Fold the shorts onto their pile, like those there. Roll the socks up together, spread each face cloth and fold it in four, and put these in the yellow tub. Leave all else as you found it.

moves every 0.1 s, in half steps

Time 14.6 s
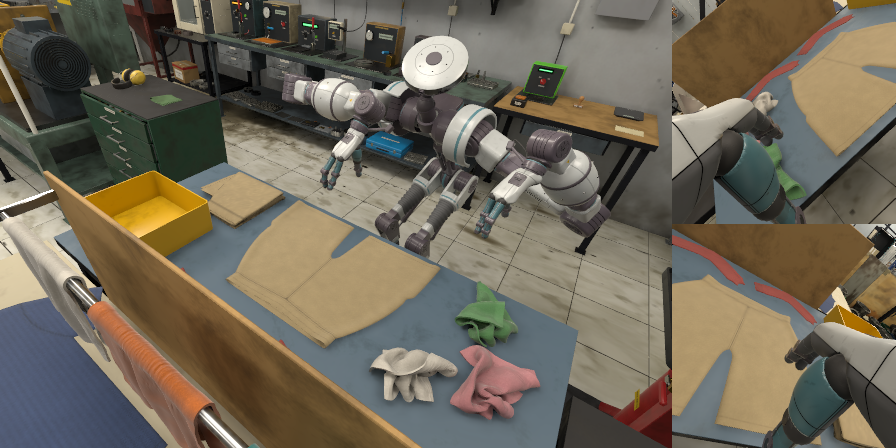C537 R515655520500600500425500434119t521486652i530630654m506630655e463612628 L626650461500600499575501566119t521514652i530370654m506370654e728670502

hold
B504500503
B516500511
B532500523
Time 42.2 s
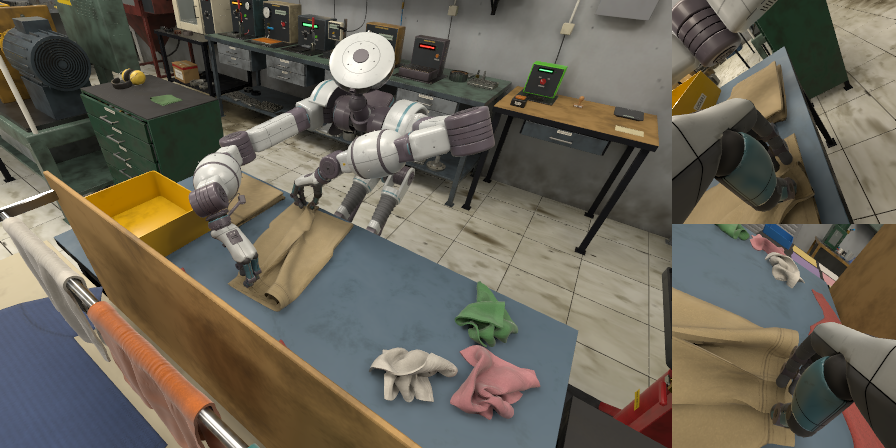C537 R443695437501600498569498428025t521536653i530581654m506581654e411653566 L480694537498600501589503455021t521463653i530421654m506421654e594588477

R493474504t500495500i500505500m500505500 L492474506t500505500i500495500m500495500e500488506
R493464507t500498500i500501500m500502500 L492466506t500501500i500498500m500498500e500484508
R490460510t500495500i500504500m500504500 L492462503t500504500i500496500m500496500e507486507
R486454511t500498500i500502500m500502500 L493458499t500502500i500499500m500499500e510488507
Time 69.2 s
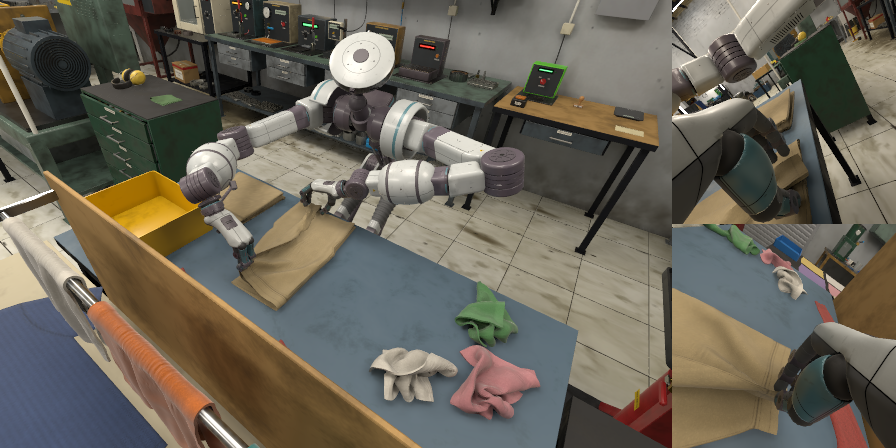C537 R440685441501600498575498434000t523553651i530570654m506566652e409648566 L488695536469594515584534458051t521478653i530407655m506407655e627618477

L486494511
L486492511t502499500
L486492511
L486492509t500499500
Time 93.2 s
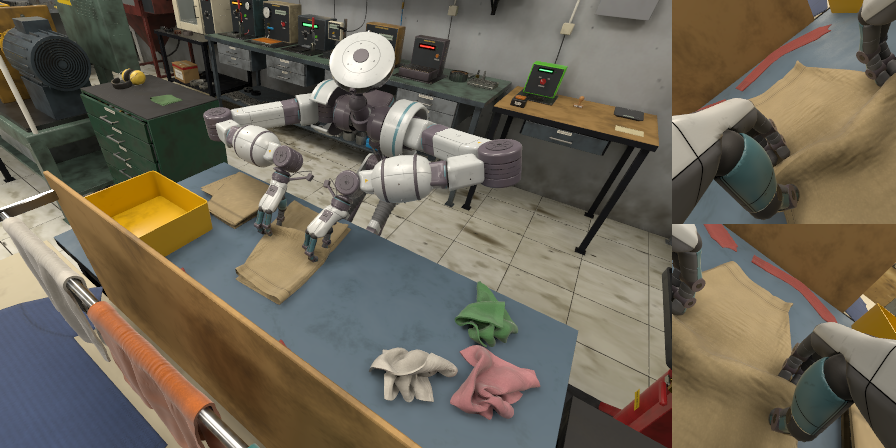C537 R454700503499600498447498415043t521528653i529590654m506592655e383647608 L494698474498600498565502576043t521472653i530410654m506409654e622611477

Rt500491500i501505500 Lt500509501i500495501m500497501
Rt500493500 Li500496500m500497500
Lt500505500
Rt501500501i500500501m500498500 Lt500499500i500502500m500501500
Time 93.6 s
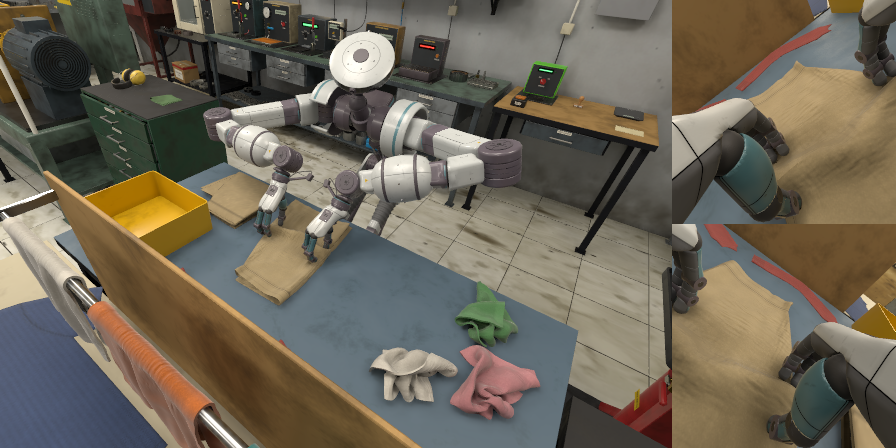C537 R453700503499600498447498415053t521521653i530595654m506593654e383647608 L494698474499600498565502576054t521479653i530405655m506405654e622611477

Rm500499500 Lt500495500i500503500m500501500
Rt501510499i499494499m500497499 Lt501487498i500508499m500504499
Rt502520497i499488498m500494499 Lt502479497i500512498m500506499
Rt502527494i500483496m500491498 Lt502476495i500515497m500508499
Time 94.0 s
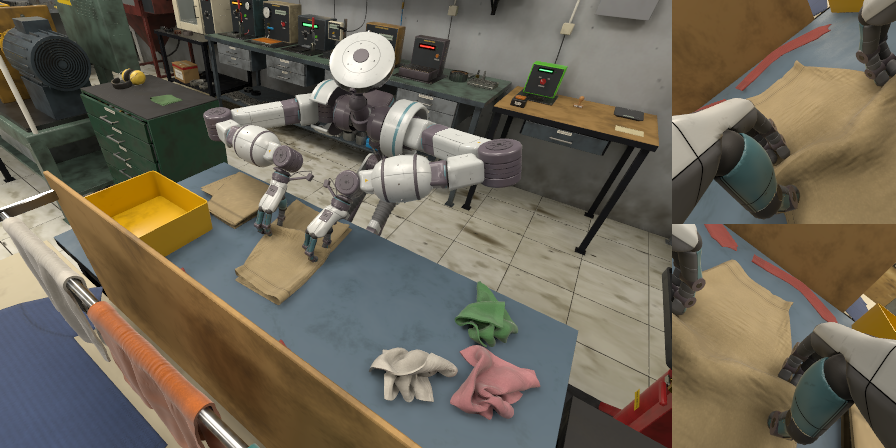C537 R454700504499600498447498415045t521526653i530591654m506591654e383647608 L494698474499600498565502576042t522471653i530411654m506408654e622611477

Rt502523494i500485497m500491498 Lt501482496i500512498m500508499
Rt501511497m500493499 Lt500492498i500507499m500506499
Rt499499502i500498501m500497501 Lt499501501i500502500m500504500
Rt499495503i500500501 Lt499504502i500500501
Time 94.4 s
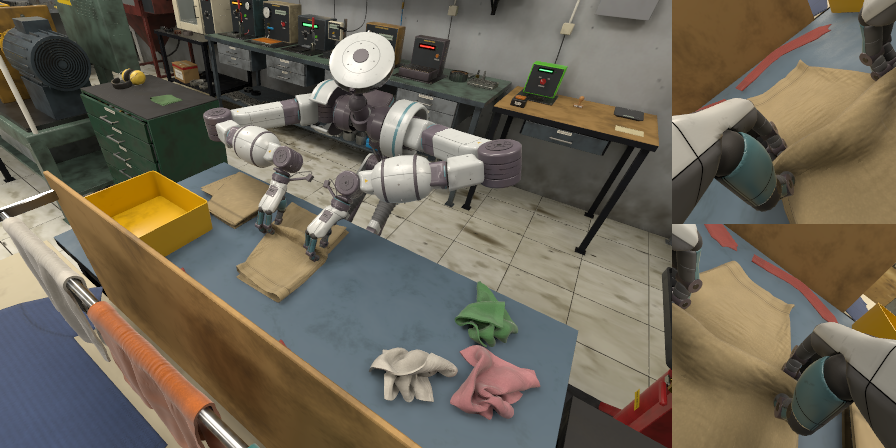C537 R453700503499600498447497415011t523547649i530577652m506580653e383647608 L494699474498600498565502576015t523454650i530422653m506417653e622611477

Rt499493503i500502501m500501501 Lt499506502i500498501m500500501
Rt499489503i500506502m500504501 Lt499510502i500495501m500498501
Rt499487503i500508502m500505501 Lt499512502i500493501m500497501
Rt499488502i500507501 Lt499510502i500494501
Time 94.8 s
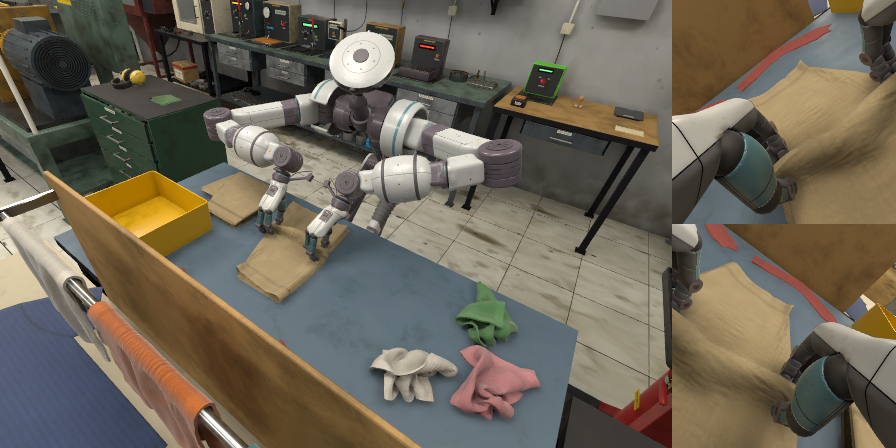C537 R454700503499600498447497415025t522538652i530582654m506584654e383647608 L494698474498600498565502576027t521464652i530418654m506416654e622611477

Rt499490501i500505500 Lt500508502i500495501m500498501
Rt500492501i500504501 Lt500506501
Rt500493501 Lt500505501
Li500498500
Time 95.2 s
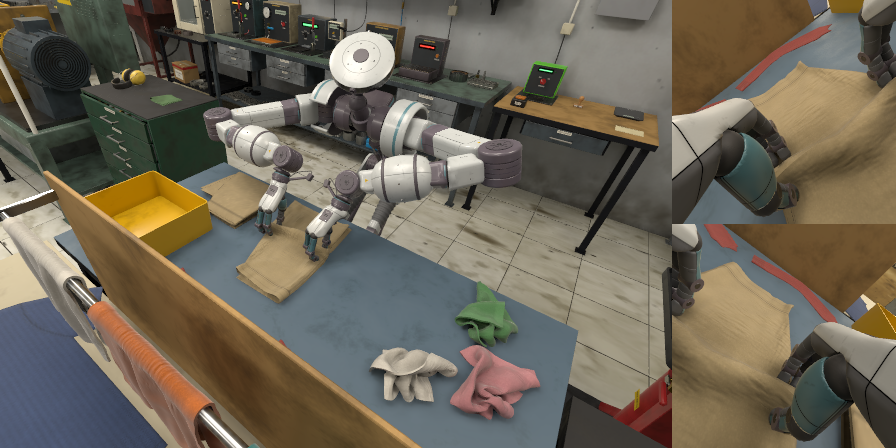C537 R454700503499600498447498415036t521530653i530587655m506585654e383647608 L494698474499600498565502576036t521470653i530414655m506414654e622611477

Rt500502500i500497500m500498500 Lt500499500i500501500
Rt501507499i500495499m500499500 Lt501493499i500504500m500502500
Rt501513498i500492498m500497499 Lt501487498i500507499m500504499
Rt501516496i500490497m500496498 Lt502484496i500509497m500505498
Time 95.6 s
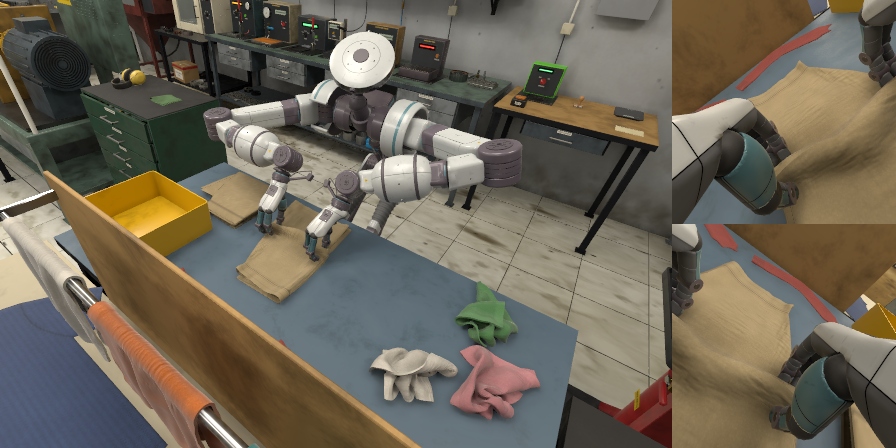C537 R454700504499600498447498415028t522535653i530582654m506584654e383647608 L494698474499600498565502576029t521465653i530417655m506415654e622611477

Rt502520495i500487497m500493498 Lt502480494i500513496m500507498
Rm500494499 Lt501486496i500509498
Lt500492498
Rt500507498i500493498m500497500 Lt501490497i500508498m500504499
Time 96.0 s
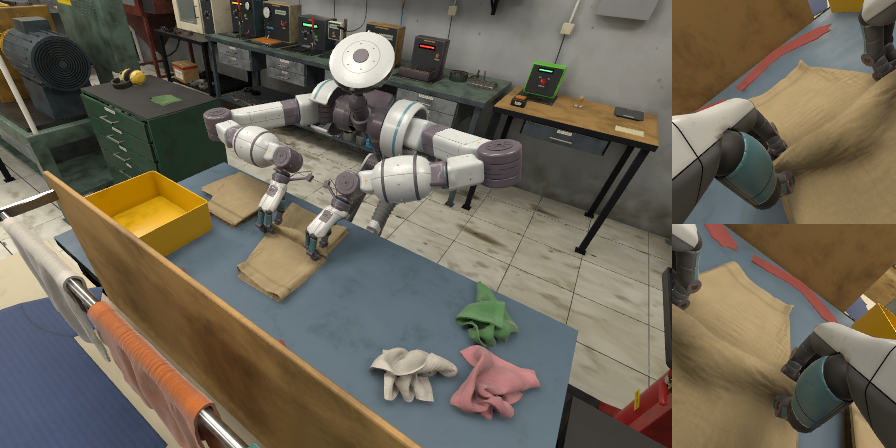C537 R454700503499600498447497415007t523548650i530574653m506577652e383647608 L494699474498600498565502576010t523453650i530424653m506421653e622611477

Rm500497500 Lt501489496i500509497m500505499
Rt501509497i500492498m500496499 Lt501486496i499511497m500506499
Rt501511496i500490497m500496499 Lt501484494i499513496m500506498
Rt501515495i500488497m500495499 Lt502483494i500514496m500507498
Rt502518494i499486496m500494499 Lt502482493i500515495m500507498
Rt502519493i499486495m500494498
Rt502520492i499484494m501493497 Lt502481493i499515495m501507498
Rt502521492
Li500516495m501508498
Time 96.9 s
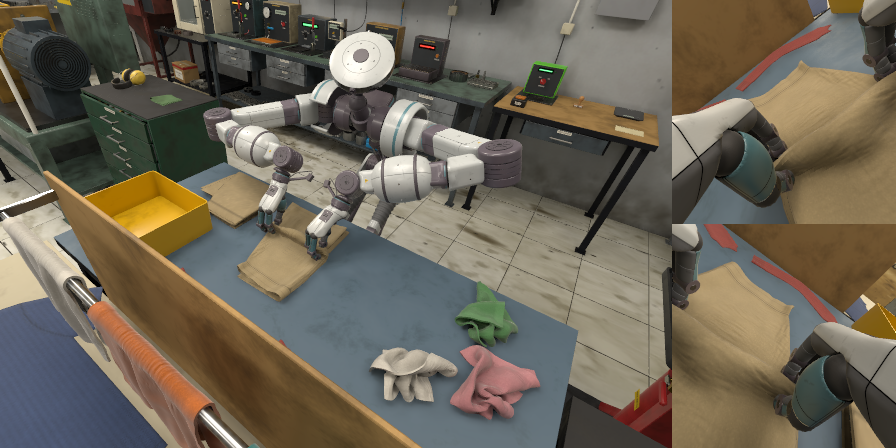C537 R454700503499600497447497415005t523548651i529573653m506573653e383647608 L494698474498600498565503576006t523451650i529426653m506425653e622611477

Rm500493498 Lt502480492m500508497
Li500517494m500508497
Ri500483494 Lt502479492m500508497
Rm500493497
Rt502522492 Li499517494
Ri500483494m501492497 Lm500509497
Rt502522491
Rt502523491i499482494 Lt502478491
Ri499482493m500491496 Li500518493
hold
Ri500481493
R500502500t502524490 L501504499
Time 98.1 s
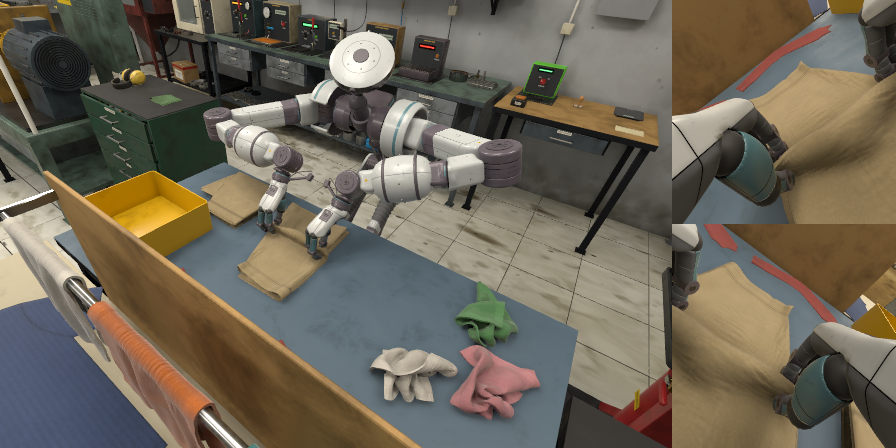C537 R454700503499600497447497415004t523548652i530572654m505572654e383647608 L494698474498600498565503576005t523452651i530426654m505426654e622611477

R500496500 L501498499e503506500
R500490500 L503492500
R499482499 L503484500t502477491
R500476500 L501476499
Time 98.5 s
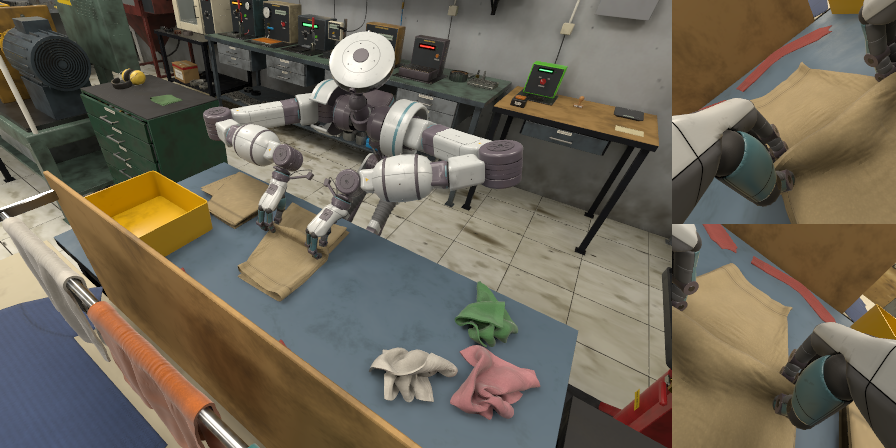C537 R454698503499600498447498415004t523548652i530572654m505572654e383646608 L494697474499600498565502576005t523452651i530426654m505426654e623611477

R499468501e500478497 L500468500m501509496
R500466500e500474497 L500466500
R500462500 L500462500
R500458500 L500458500
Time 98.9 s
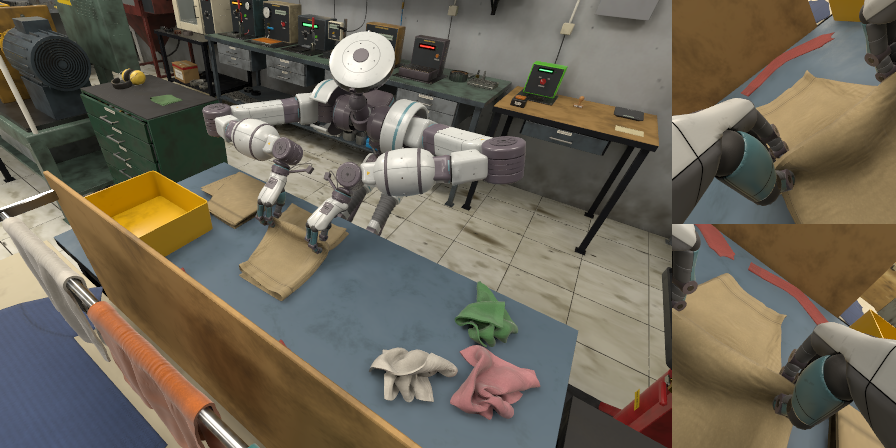C537 R453692503499600498447497415004t523548652i530572654m505572654e383642607 L495691474499600498565502576005t523451651i530426654m506426654e625608479

R500454500 L500454500
R500450500 L499450499
R501448501e501468496 L499448499
R500444500e503466494 L500444500
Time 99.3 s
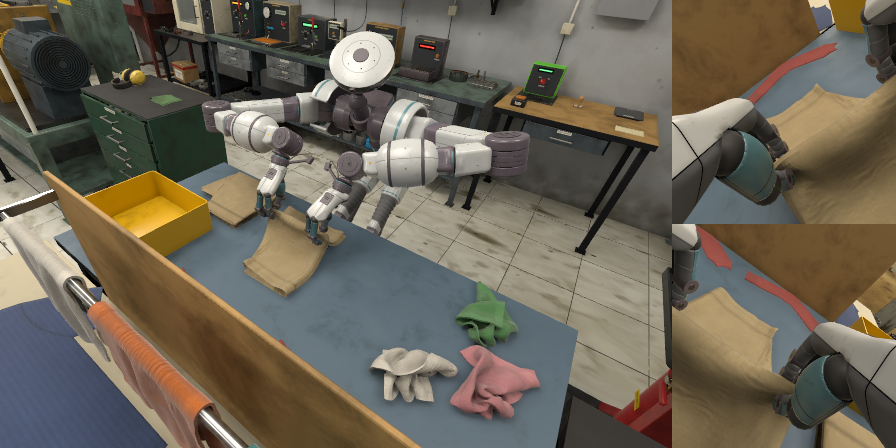C537 R453682504499600498447498415004t523548652i530572654m505572654e383637607 L494680474498600498565502576005t523451651i530426654m506426654e626604480

R500438500e503460497 L500440500
R500436500 L500434500e507480510
R500430500 L500430500e507480510
R500430500 L500430500e506478511
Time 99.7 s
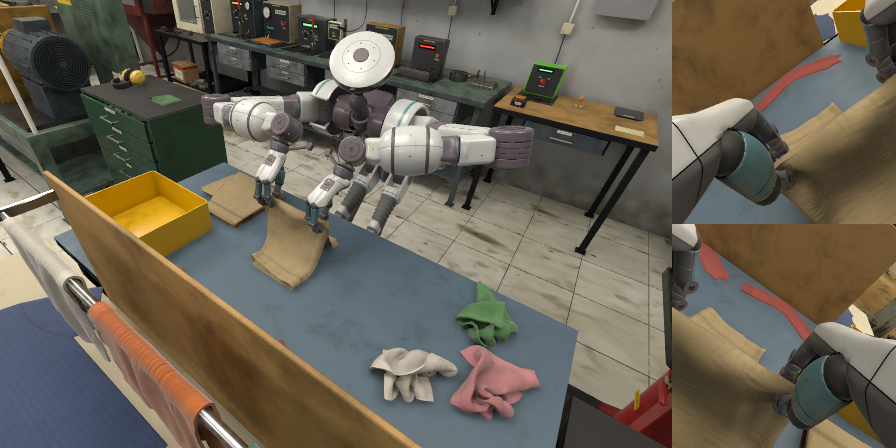C537 R453671503499600498447497415004t523548652i530572654m505572654e383630606 L495669474498600498565502576005t523451651i530426654m506426654e628600482

R500422500 L499424499e504472513
R501420501 L500422500e503474511
R501416501 L499416501
R501412499 L500412500
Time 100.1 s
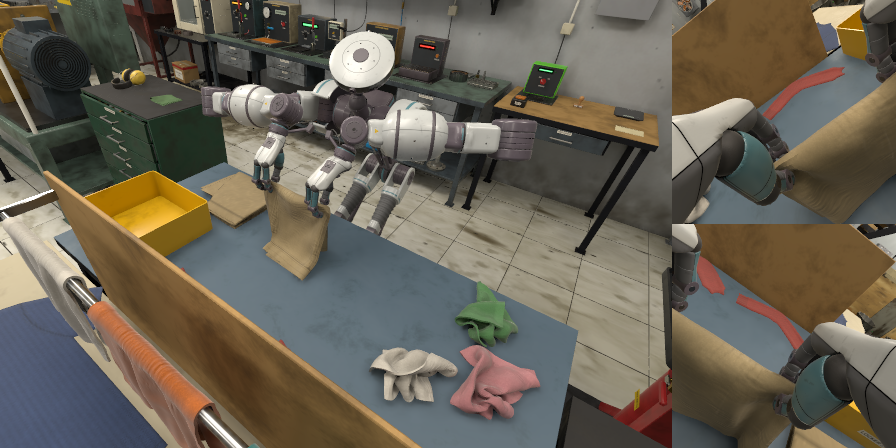C537 R453653503499600498447497415004t523548652i530572654m505572654e384621606 L495652474499600498565502576005t523452651i530426654m506427654e629595485

R500412500 L499412499
R500418500e510454496 L499418499e497478509
R500430500e510458499 L499430499e497478509
R500448500 L500448500e496482507
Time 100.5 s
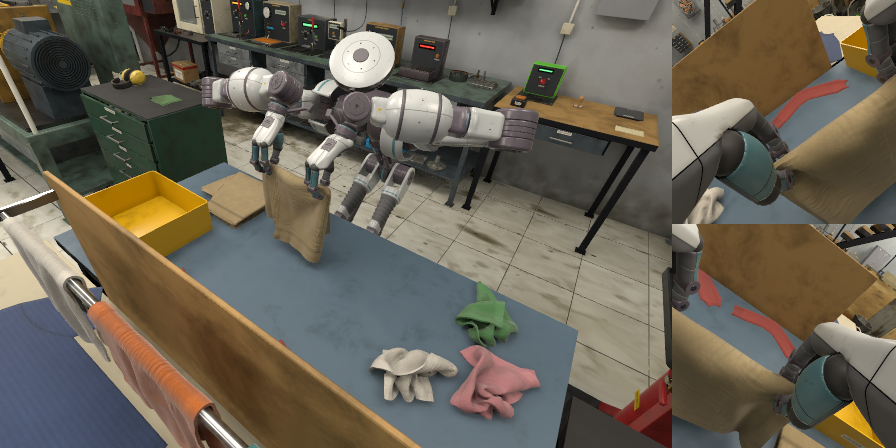C537 R453639503499600498447498416004t523548652i530572654m505572654e386613605 L494637474498600498565502576005t523451651i530426654m506427654e628589487

R500462500 L500464500
L500482500
R500492500
R500500500
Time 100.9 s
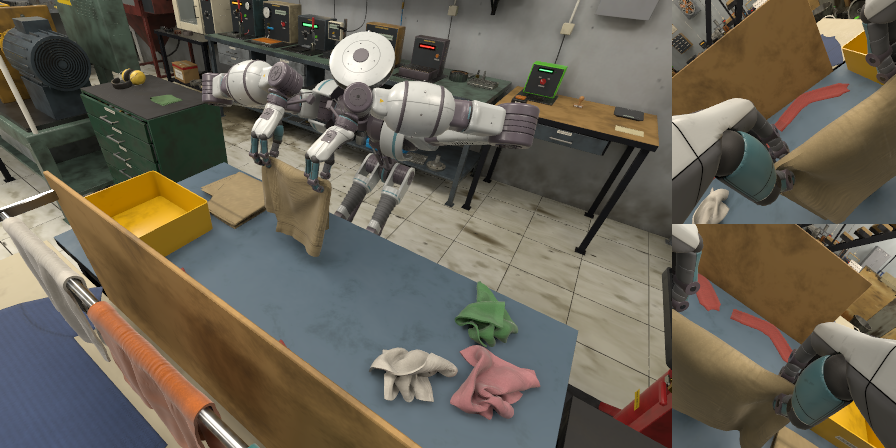C537 R453632503499600498447498416004t523548652i530572654m505572654e387610604 L494631474499600498565502576005t523451651i530426654m506427654e628587488

hold
hold
hold
hold
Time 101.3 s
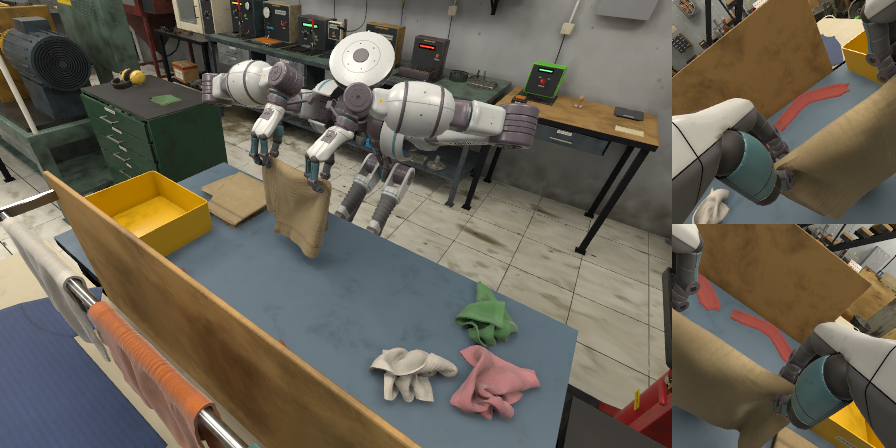C537 R453632503499600498447498416004t523548652i530572654m505572654e387610604 L494631474499600498565502576005t523451651i530426654m506427654e628587488

hold
hold
hold
hold
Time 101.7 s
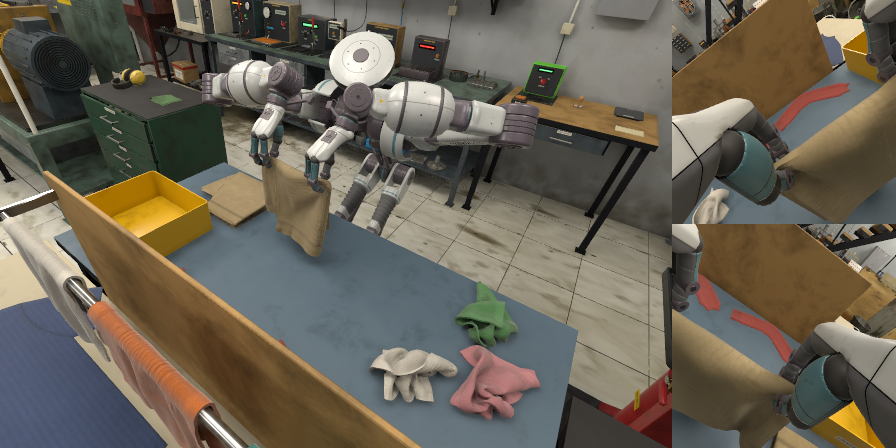C537 R453632503499600498447498416004t523548652i530572654m505572654e387610604 L494631474499600498565502576005t523451651i530426654m506427654e628587488

hold
hold
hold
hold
